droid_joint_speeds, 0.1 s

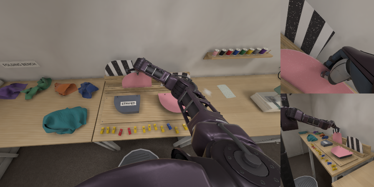R joints 63 23 -66 70 27 -66 57, 672 -113 185, 12 -2 -99, 98 -15 12, 0, tips 13 32 103, 19 41 104, 5 41 104, -8 33 53, -17 32 47. Torso joints 768. Base. Head -12 53. Camera 124 -17 672, 58 -12 -80, -21 -98 0

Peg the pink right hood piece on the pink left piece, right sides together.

[0.10, 0.03, 0.06, 0.10, 0.08, -0.16, -0.06, 1.00, 0.000, 0.000, 0.000, 0.000, 0.000, 0.000, 0.000, 0.000, 0.000, 0.001, 0.000, -0.014, -0.005, -0.002, -0.011, 0.000, 0.000, 0.000, 0.00, 0.00, 0.00]
